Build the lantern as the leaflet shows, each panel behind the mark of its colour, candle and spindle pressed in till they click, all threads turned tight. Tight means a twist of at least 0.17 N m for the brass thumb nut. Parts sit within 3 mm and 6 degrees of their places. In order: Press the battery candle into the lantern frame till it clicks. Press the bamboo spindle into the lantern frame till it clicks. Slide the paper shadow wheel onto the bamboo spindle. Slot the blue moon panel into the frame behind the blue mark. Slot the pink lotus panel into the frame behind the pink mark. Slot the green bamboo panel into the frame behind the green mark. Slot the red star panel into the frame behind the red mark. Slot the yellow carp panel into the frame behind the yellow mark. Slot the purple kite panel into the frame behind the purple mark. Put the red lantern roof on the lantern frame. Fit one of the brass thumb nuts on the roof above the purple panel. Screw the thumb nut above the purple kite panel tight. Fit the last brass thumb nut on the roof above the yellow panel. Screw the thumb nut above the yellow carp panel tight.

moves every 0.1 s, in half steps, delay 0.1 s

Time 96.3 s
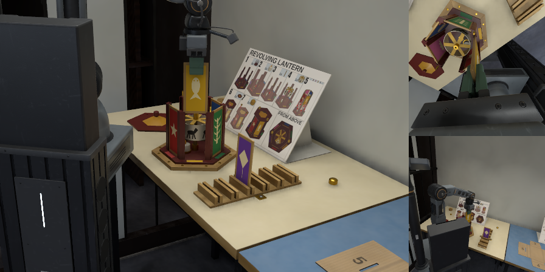C522 R493593595500600500501500400003e413516581

R500552500
R500568500
R500572500
R500574500
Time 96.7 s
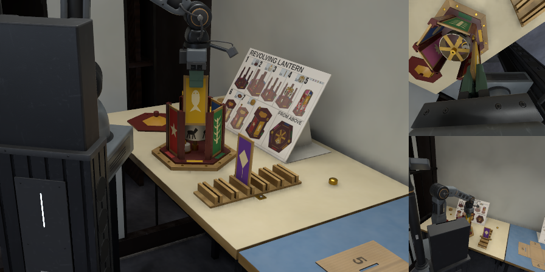C522 R493608595500600500501500400003e419516582

R502574500
R502574500
R500572500
R500558500498500500500
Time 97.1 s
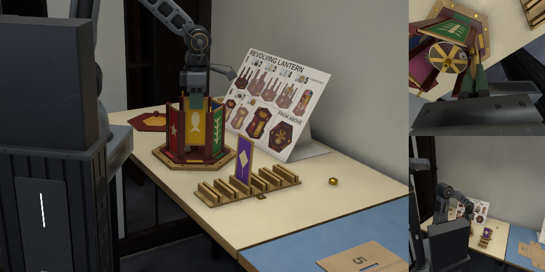C522 R493623595500600500501500400003e429517584

R500542500
R500528500
R500518500
R500508500
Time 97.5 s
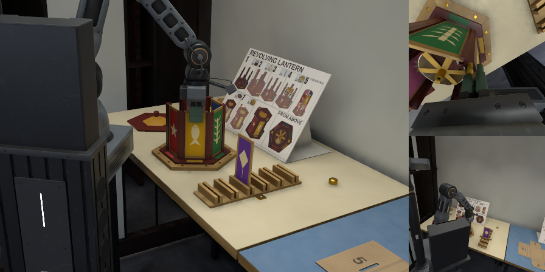C522 R493629595500600499501499400003e434519585

hold
hold
R500500500500502500527
hold
R500500500500500500500
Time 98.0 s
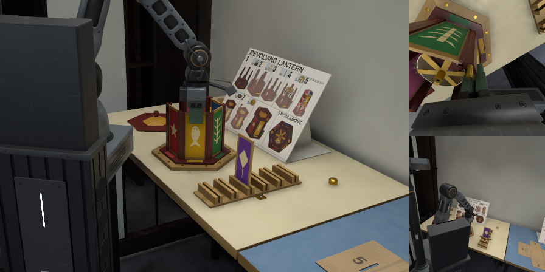C522 R493629595500600500500500400003e434519585

hold
hold
hold
hold
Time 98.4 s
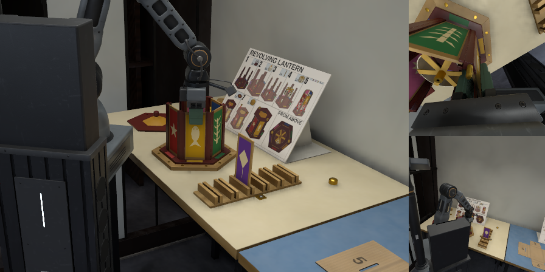C522 R493629595500600500500500400025e434519585

hold
R500496500
R500474500
R502446500
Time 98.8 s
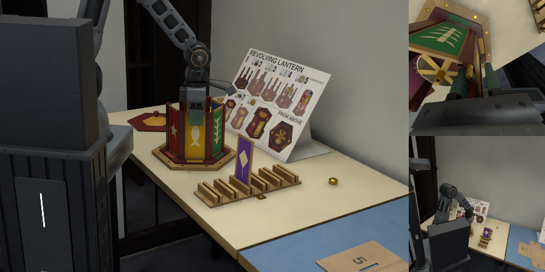C522 R493628595500600499500499400030e433518584

R508424490500508500500
R520418476500518500500
R539436455500534500500
R556460435500550500500
